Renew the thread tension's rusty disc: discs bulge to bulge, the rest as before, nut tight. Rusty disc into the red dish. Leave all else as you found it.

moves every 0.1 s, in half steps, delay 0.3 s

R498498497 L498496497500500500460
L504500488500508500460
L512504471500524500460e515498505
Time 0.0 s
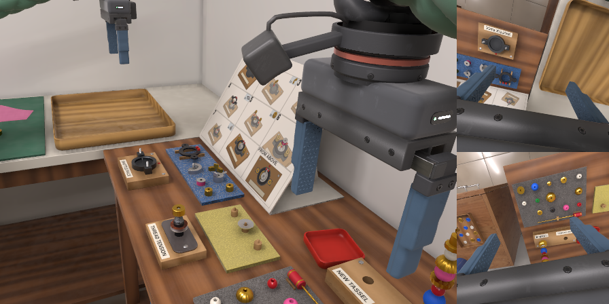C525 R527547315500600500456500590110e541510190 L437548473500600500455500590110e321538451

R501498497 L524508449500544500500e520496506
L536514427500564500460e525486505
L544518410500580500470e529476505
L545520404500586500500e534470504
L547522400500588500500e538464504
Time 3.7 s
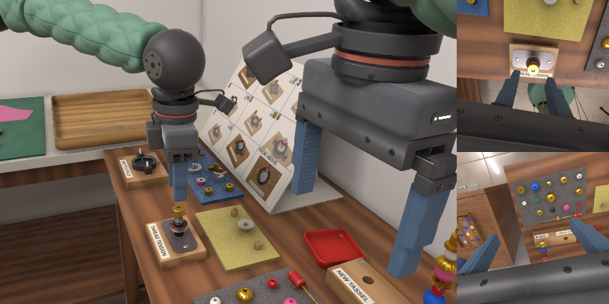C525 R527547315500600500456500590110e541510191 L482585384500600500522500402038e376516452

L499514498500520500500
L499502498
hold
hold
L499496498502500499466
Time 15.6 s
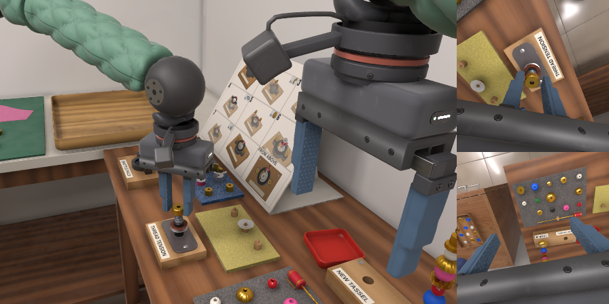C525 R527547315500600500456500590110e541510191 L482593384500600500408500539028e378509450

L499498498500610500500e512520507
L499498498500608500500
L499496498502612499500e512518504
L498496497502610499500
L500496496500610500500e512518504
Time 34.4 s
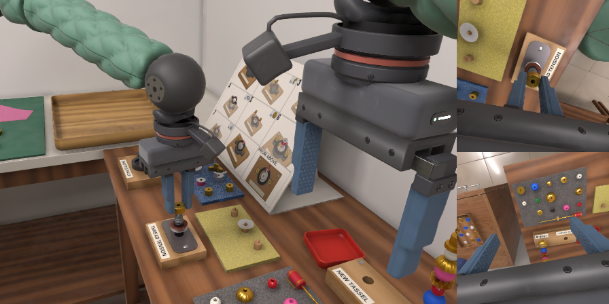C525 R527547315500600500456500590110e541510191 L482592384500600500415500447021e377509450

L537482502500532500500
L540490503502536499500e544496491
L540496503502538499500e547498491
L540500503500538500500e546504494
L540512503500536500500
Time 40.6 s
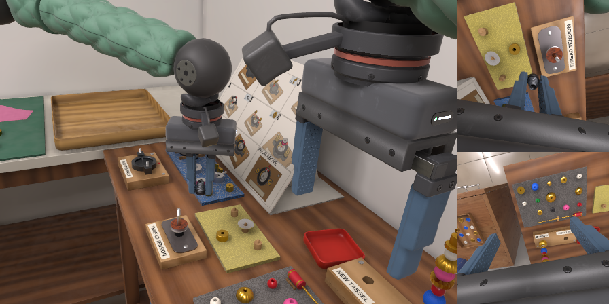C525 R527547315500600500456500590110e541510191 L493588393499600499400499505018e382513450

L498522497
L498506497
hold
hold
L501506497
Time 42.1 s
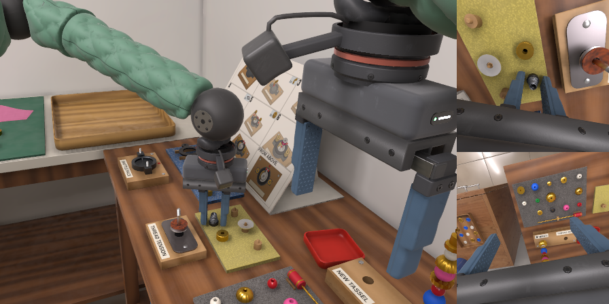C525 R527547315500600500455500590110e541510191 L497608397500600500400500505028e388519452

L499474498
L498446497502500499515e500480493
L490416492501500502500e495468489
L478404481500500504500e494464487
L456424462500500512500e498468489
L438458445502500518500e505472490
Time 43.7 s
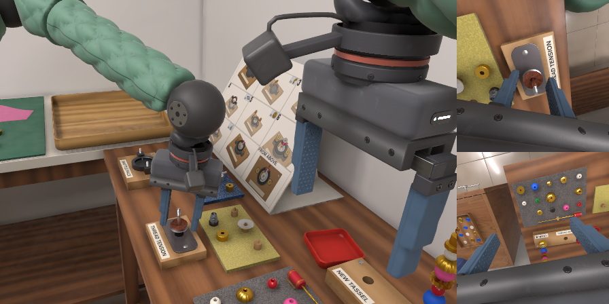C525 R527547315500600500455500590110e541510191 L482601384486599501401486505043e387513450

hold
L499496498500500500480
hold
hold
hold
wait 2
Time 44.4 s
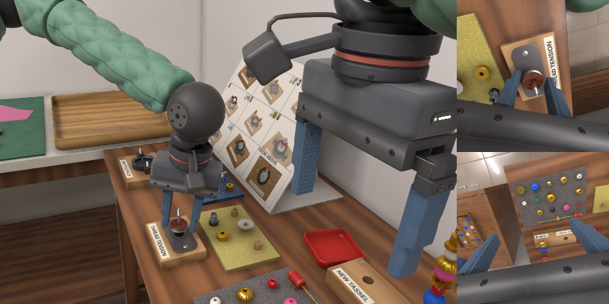C525 R527547315500600500456500590110e541510191 L482601384486599501401486505029e387513450

L499496498500500500493
L499496498500500500504
hold
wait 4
L498484497
L498472497
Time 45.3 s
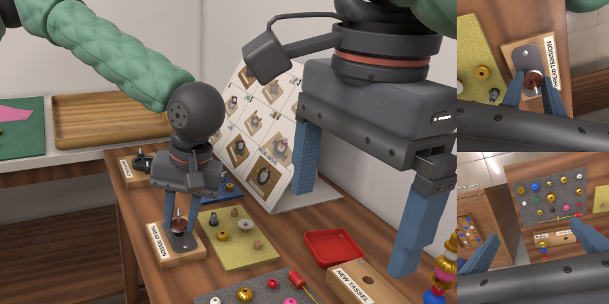C525 R527547315500600500456500590110e541510191 L482601384486599501401486505029e387513450

L498466497
L496470498
L497480499
hold
hold
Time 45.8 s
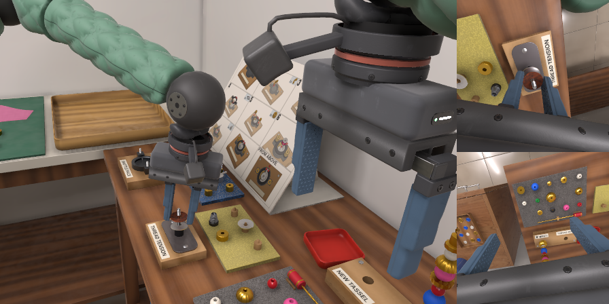C525 R527547315500600500456500590110e541510191 L482596384486599501401486505029e386512450

hold
L501478497
L502460496
L517458496e520480490
L538466497e541482486
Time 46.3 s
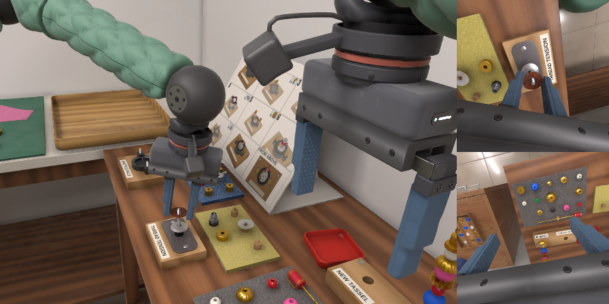C525 R527547315500600500456500590110e541510191 L482595384486599501401486505029e385512450

L568474494501500497500e564484480
L591482494501500494500e579488475
L600484493500500493500e584488472
L600488493500500493500e584494472
L602490491500500493500e588500470
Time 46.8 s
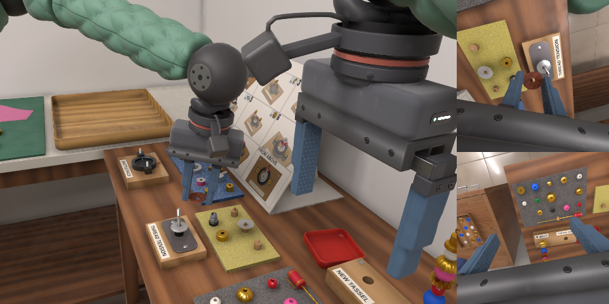C525 R527547315500600500456500590110e541510191 L493586384487599501401487505029e391507447

L603492493500500493500e588506470
L601502494500500493500e586510468
L599512495500500493500e586516468
L598526494500500493500e586526468
L589536495500500493500e580530470
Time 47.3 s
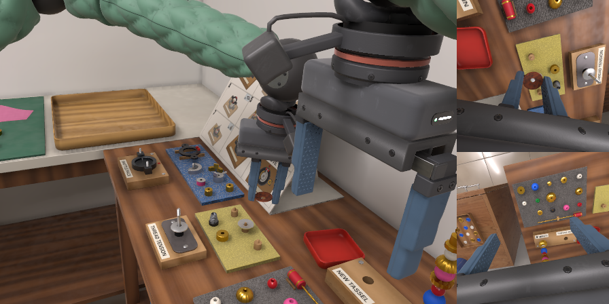C525 R527547315500600500455500590110e541510191 L521584383492600500400492505029e411505439

L582548494500500493500
L569552496500500493500
L548544497
L526530500501500494500
L509512499
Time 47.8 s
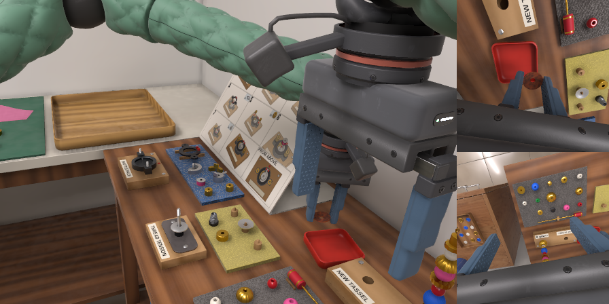C525 R527547314500600500455500590110e541510191 L545594381497600500400497505029e431509431

hold
L497496499500500500500
hold
hold
hold
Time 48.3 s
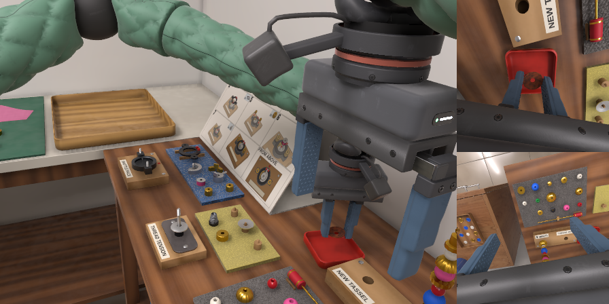C525 R527547314500600500455500590110e541509191 L551600381500600500400500505029e437514429

L497496502
hold
hold
L497498499
hold
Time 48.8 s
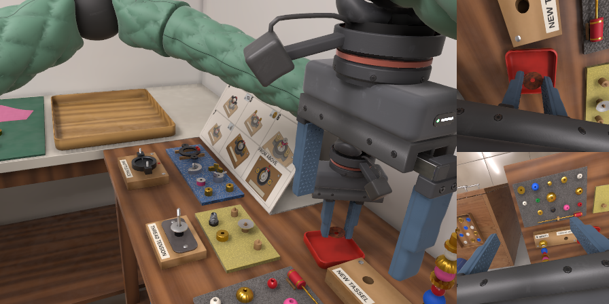C525 R527547314500600500456500590110e541510191 L551600381500600500400500505029e437514429

hold
L499516503
L500534504e521524496
L500540504
L498534501
L497520499
L497504499500500500510
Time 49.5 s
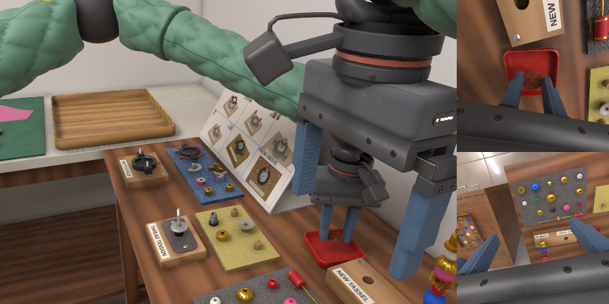C525 R527547314500600500456500590110e541510191 L551604382500600500400500505029e438516429

L498494501500500500508
hold
hold
L499498498
hold
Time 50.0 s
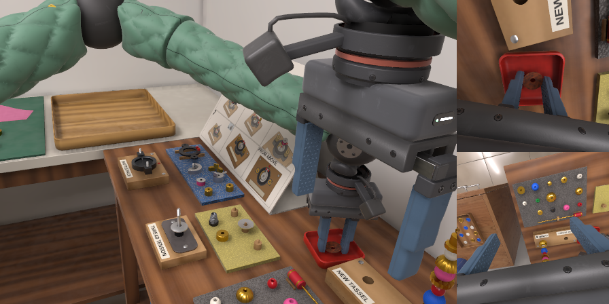C525 R527547314500600500455500590110e541509191 L551609382500600500400500505034e438518430

hold
hold
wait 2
L497472499
L494450502500500500504
L477448505500504500500e488486503
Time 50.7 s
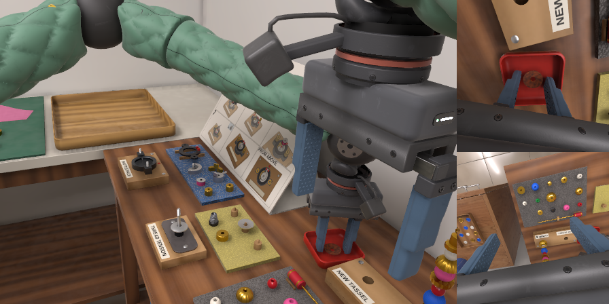C525 R527547314500600500456500590110e541509191 L551609382500600500400500505037e439518430

L456464509500508500500e473488513
L433478517500512500500e452496529
L409488525500516500500e433504541
L401494528500518500500e427512545
L401498528500518500500e426516543
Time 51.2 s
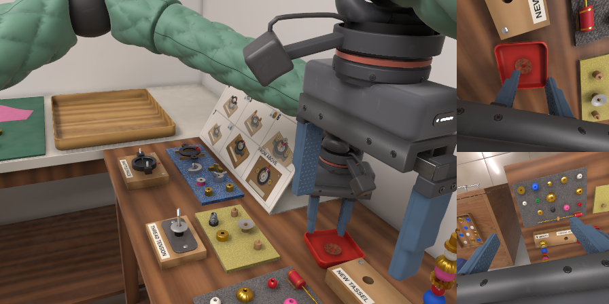C525 R527547314500600500455500590110e541509191 L545599383500600500400500509041e433513431

L403504527498518501500e425514539
L408508524498518501500
L436512515501512502500
L464516507501506502500
L487510501
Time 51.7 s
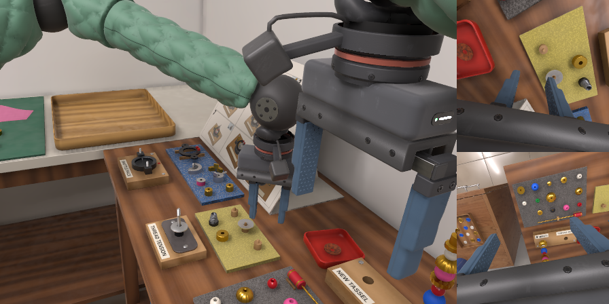C525 R527547315500600500456500590110e541510191 L519599391501600500403501526041e410514443

hold
hold
L498496497
hold
hold
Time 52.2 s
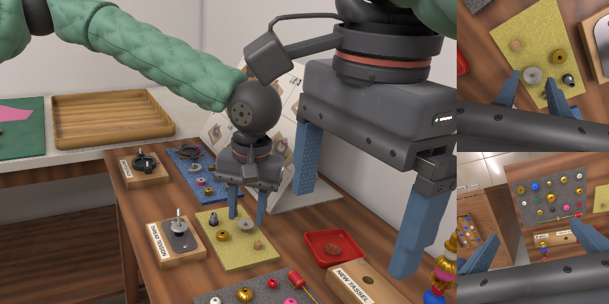C525 R527547315500600500456500590110e541510191 L512602393500600500405500530041e402516447

hold
L500498496
hold
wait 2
L499508498
L501518497
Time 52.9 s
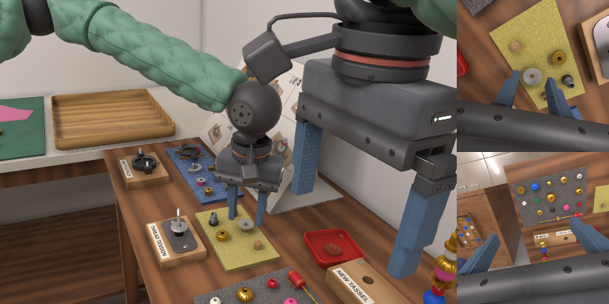C525 R527547315500600500455500590110e541510191 L512603393500600500405500530041e402516447

L501514497
L499504498
hold
L498496497500500500483
hold
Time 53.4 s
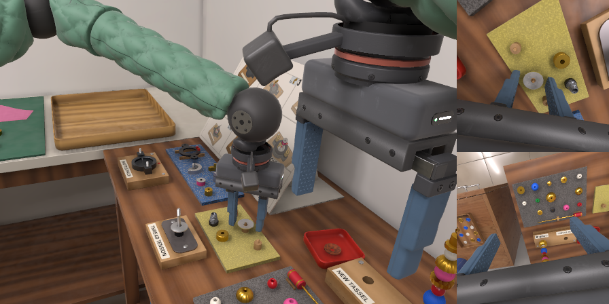C525 R527547315500600500456500590110e541510191 L512606393500600500405500530041e403518447

L499496498
hold
hold
hold
hold
hold
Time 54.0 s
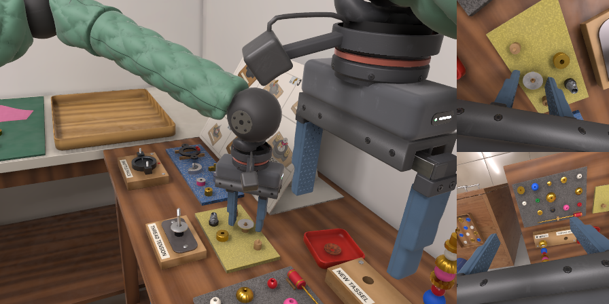C525 R527547315500600500456500590110e541510191 L512606392500600500405500530041e403518447

L499496498500500500493
L499496498500500500504
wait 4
L499484498
L496466498
L487436494e491476494
L469416489e475468495
L439422480e454476503
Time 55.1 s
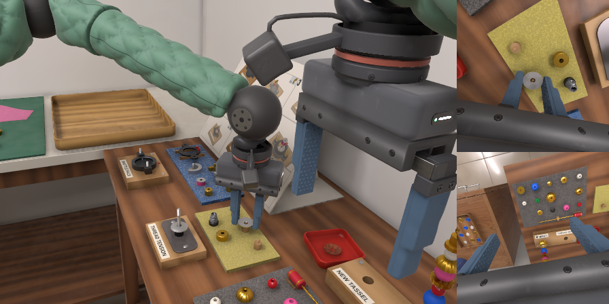C525 R527547315500600500455500590110e541510191 L512604393500600500405500530029e403517447

L409448473e439494513
L392476470e433506517
L395498470e437512517
L421512477e458518513
L449516483e479518509
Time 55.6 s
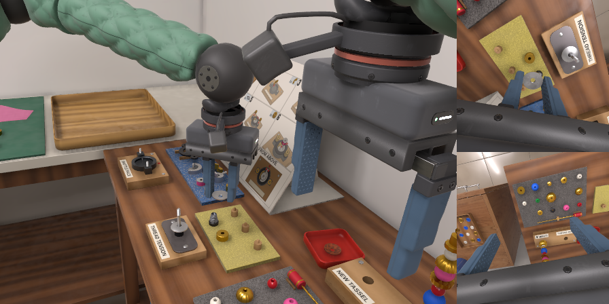C525 R527547314500600500455500590110e541510191 L500588389500600500405500530029e390511448

L476510489e497506502
Le507502500
hold
L499498498
hold
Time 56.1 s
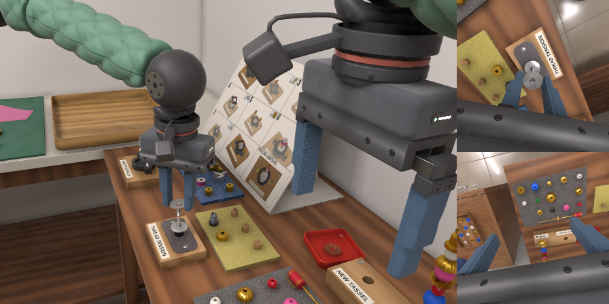C525 R527547315500600500456500590110e541510191 L482590384500600500405500530029e378514451

hold
L499500498
L499504498
L499510498
L498514497
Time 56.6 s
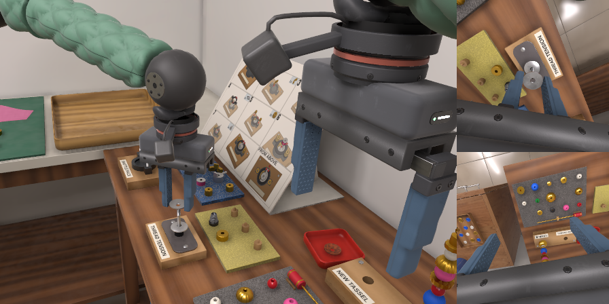C525 R527547315500600500455500590110e541510191 L482590384500600500405500530029e377514451

L500520496
L499526498
L499528498
L499524498
L498516497
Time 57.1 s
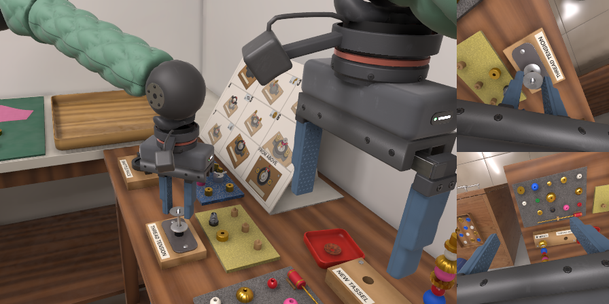C525 R527547315500600500456500590110e541510191 L482595384500600500405500530029e378516452

L498508497
L499502498e512496497
L499498498500500500512
hold
hold
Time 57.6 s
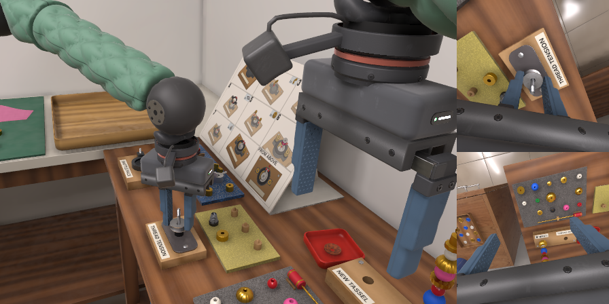C525 R527547315500600500456500590110e541510191 L482600384500600500405500530029e379518453

hold
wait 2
L500484496
L500470496
L499454498
L501444502500500500487
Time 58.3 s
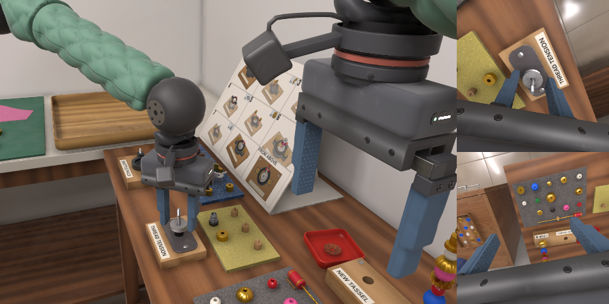C525 R527547315500600500456500590110e541510191 L482600384500600500405500530041e379517452

L515448512
L532464524e519486492
L551484538e533492493
L563504550e543504496
L550536541e543518501
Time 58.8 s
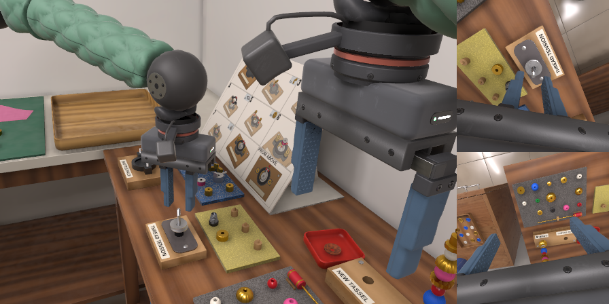C525 R527547315500600500456500590110e541510191 L483590385500600500405500530028e378515452

L532558527502500499500e540524503
L516556514e531524504
L505540504e523518502
L501518497
hold
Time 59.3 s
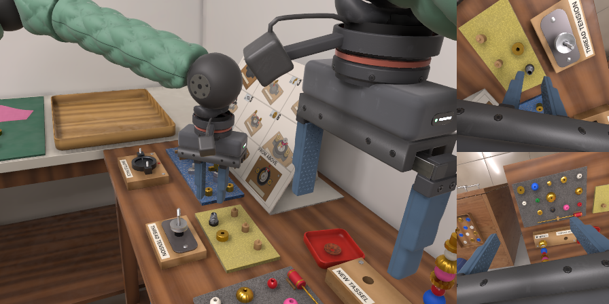C525 R527547315500600500455500590110e541510191 L496593395499600499405499530028e385516451

hold
hold
L499512498
L499524498
L499528498
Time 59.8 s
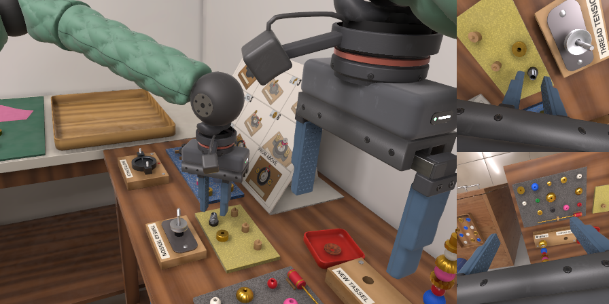C525 R527547315500600500456500590110e541510191 L497601397500600500405500530028e387518451

L499524498
L498514497
L499504498
hold
L499496498500500500485
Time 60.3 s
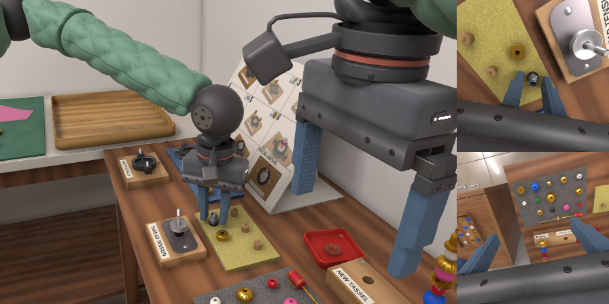C525 R527547315500600500456500590110e541510191 L497606397500600500405500530028e388520452

hold
hold
hold
hold
L499496498500500500493
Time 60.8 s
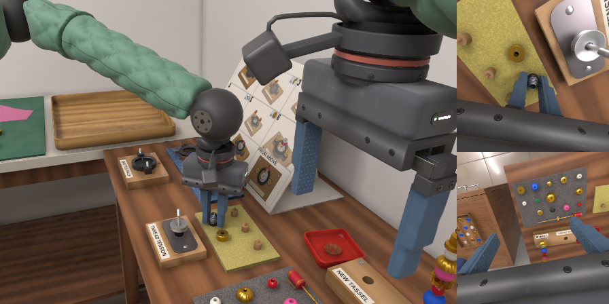C525 R527547315500600500456500590110e541510191 L497608397500600500405500530018e388521452

L499496498500500500504
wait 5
L500484496
L500466496e508488495
L497438495e500476493
L490418492e495474492
L478414481e486474493
L462430467e482478495
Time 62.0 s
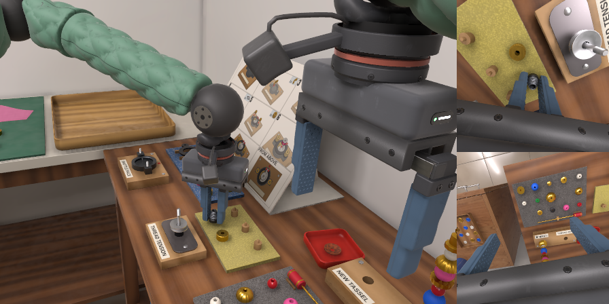C525 R527547315500600500455500590110e541510191 L497605397500600500405500530018e387520452

L445458452e480488499
L436486446e482498502
L451508458e492504503
L471514474
L487510487
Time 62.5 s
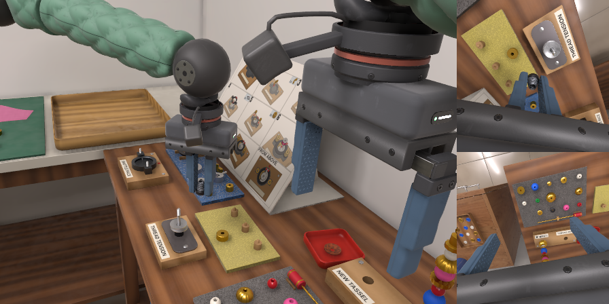C525 R527546315500600500456500590110e541510191 L490587390500600500405500530018e380513451

hold
hold
hold
L498500497
L500504496
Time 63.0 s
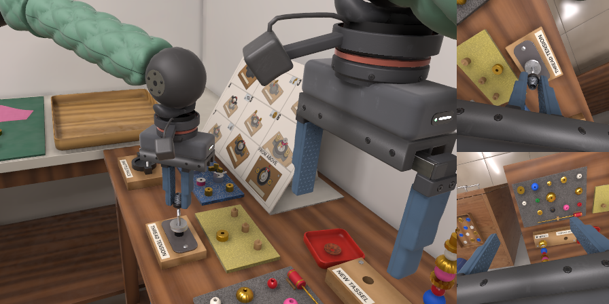C525 R527547315500600500456500590110e541510191 L482590384500600500405500530018e377514451

L501510497
L501516497
L499530498
L498540497
L499532498
L499514498
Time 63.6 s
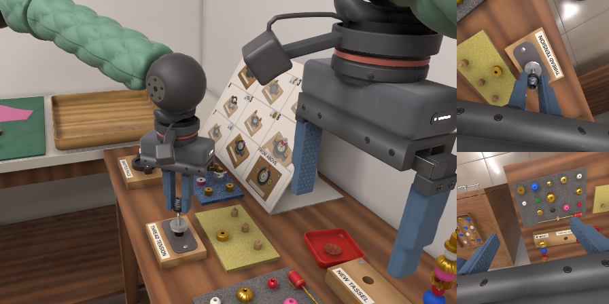C525 R527547315500600500456500590110e541510191 L482592384500600500405500530018e378515452

hold
L498498497502500499510
hold
hold
hold
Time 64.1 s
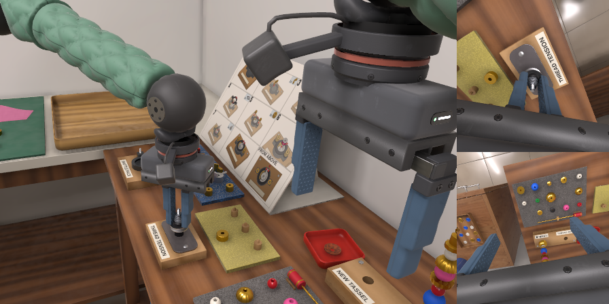C525 R527547315500600500455500590110e541510191 L482599384500600500405500530018e379518453

hold
hold
L501464497e506484494
L503434498500500500506e501474490
L521434499e516474487
L542458502e542482487
